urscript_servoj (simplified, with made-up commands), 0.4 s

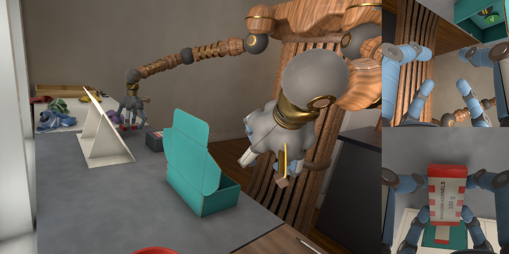R joints 74 78 -108 86 78 -71 -37, 628 -580 920, 1 0 -100, 59 81 0, 70, tips 0 -45 178, 47 5 178, 5 44 177, -44 -4 177. L joints 57 73 -87 82 118 -106 -149, 597 296 1125, -53 -51 -68, 83 -16 -53, 68, tips 0 43 179, 44 0 179, 0 -44 179, -44 0 179. Torso joints 477. Base. Camera 1061 598 1323, -57 -77 -29, -82 56 11
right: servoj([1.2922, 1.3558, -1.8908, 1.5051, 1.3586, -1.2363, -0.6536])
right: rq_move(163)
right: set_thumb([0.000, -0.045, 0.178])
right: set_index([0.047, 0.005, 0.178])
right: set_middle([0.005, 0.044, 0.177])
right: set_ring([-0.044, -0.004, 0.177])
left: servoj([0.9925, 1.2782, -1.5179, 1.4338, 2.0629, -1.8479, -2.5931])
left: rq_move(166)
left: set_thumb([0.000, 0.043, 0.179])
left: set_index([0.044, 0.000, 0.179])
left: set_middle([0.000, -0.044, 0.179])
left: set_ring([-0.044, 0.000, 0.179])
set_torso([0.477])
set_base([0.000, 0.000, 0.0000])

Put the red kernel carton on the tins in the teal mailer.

right: servoj([1.2939, 1.3595, -1.8856, 1.5100, 1.3656, -1.2447, -0.6554])
right: rq_move(183)
right: set_thumb([0.001, -0.030, 0.172])
right: set_index([0.024, -0.014, 0.168])
right: set_middle([-0.013, 0.025, 0.170])
right: set_ring([-0.026, 0.013, 0.169])
left: servoj([0.9919, 1.2776, -1.5185, 1.4325, 2.0620, -1.8474, -2.5939])
left: set_index([0.043, 0.000, 0.179])
left: set_ring([-0.043, 0.000, 0.179])
